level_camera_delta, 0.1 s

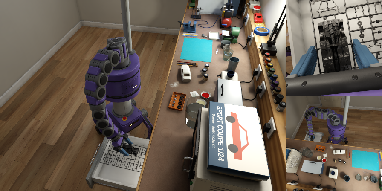R -131 1191 740, 51 85 -13, -24 0 -97, 77. Base. Camera 1793, -2 69 72, 100 3 0

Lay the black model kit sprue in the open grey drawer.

R500513500500500500496 B500500500
